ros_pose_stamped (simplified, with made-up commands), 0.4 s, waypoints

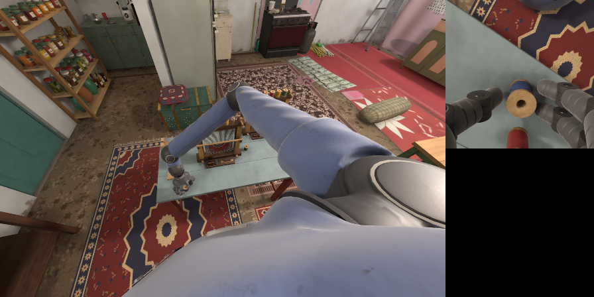R 570 44 37, -1 0 -100, -30 95 0, 39, tips 0 -32 177, 15 30 179, -15 30 179. Base. Head -23 53. Camera 126 -33 995, 54 -23 -81, -40 -92 0
pose: {position: {x: 0.5703, y: 0.0445, z: 0.0374}, orientation: {x: 0.154, y: -0.988, z: 0.001, w: 0.004}}
gripper: {position: 0.0394}
thumb: {thumb_x: 0.0000, thumb_y: -0.0318, thumb_z: 0.1770}
index: {index_x: 0.0152, index_y: 0.0303, index_z: 0.1785}
middle: {middle_x: -0.0152, middle_y: 0.0300, middle_z: 0.1786}
base: {forward: 0.0000, left: 0.0000, turn_left: 0.000}
head: {pan: -0.407, tilt: 0.933}

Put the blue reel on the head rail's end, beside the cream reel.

pose: {position: {x: 0.5700, y: 0.0447, z: 0.0342}, orientation: {x: 0.154, y: -0.988, z: 0.000, w: 0.002}}
gripper: {position: 0.0391}
index: {index_x: 0.0152, index_y: 0.0304, index_z: 0.1785}
middle: {middle_x: -0.0152, middle_y: 0.0301, middle_z: 0.1785}
base: {forward: -0.0001, left: -0.0001, turn_left: 0.000}
head: {pan: -0.405, tilt: 0.933}
